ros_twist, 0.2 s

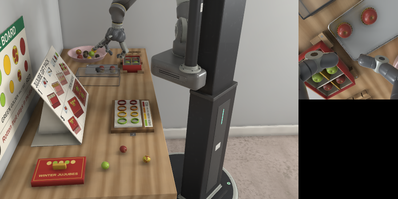R 561 5 95, 13 2 -99, 97 18 13, 32, tips 0 -28 158, 30 125 157, 0 27 160, -30 125 157. Base. Camera -710 1179 738, 57 -67 -47, -75 -66 2

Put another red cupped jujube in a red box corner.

twist: {linear: {x: -0.007, y: 0.050, z: -0.013}, angular: {x: 0.00, y: -0.04, z: 0.08}}
gripper: {position: 0.032}
thumb: {thumb_x: 0.000, thumb_y: 0.000, thumb_z: 0.000}
index: {index_x: 0.000, index_y: 0.000, index_z: 0.000}
middle: {middle_x: 0.000, middle_y: 0.000, middle_z: 0.000}
ring: {ring_x: 0.000, ring_y: 0.000, ring_z: 0.000}
cmd_vel: {linear: {x: 0.000, y: 0.000}, angular: {z: 0.00}}
